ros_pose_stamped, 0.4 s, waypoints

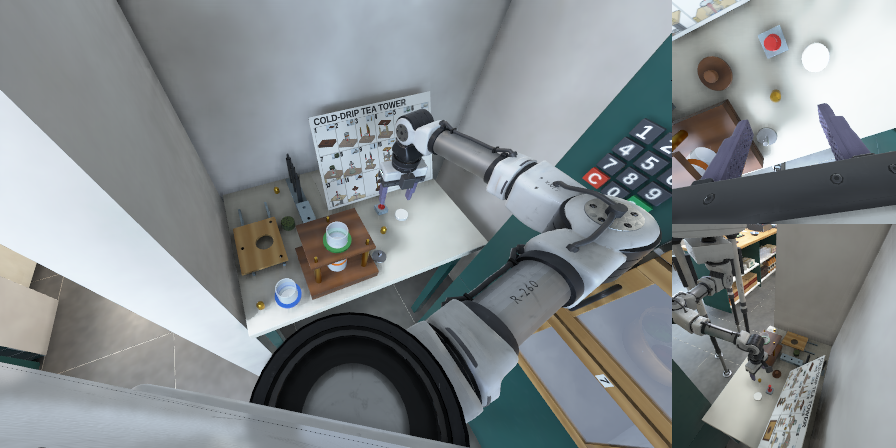R 767 -74 887, 0 0 -100, 37 -93 0, 68. Base. Head 9 54. Camera 242 12 1448, 58 10 -81, 16 -99 0
pose: {position: {x: 0.7667, y: -0.0736, z: 0.8865}, orientation: {x: -0.982, y: -0.188, z: -0.001, w: 0.001}}
gripper: {position: 0.0684}
base: {forward: 0.0000, left: 0.0000, turn_left: 0.000}
head: {pan: 0.163, tilt: 0.942}

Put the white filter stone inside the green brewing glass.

pose: {position: {x: 0.8150, y: -0.1132, z: 0.8187}, orientation: {x: -0.916, y: -0.402, z: -0.001, w: -0.001}}
base: {forward: -0.0001, left: 0.0000, turn_left: 0.000}
